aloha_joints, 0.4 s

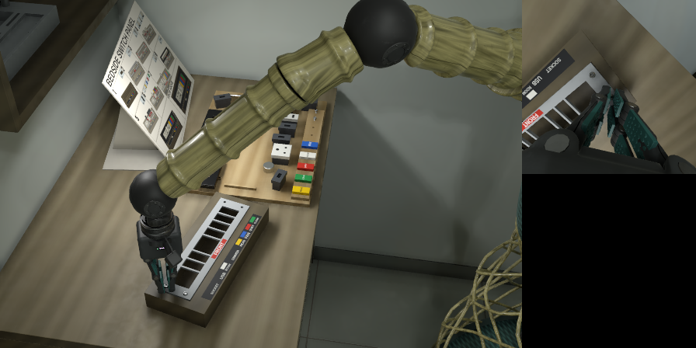R joints 120 -9 -13 73 20 -49 87, 917 -222 845, 1 0 -100, 99 -17 1, 8. Torso joints 584. Base. Camera 1052 649 1868, -28 -70 -65, -93 36 0
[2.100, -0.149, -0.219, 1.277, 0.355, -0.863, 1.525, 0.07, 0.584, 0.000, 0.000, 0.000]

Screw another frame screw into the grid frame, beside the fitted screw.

[2.092, -0.191, -0.276, 1.287, 0.445, -0.872, 1.849, 0.00, 0.584, 0.000, 0.000, 0.000]
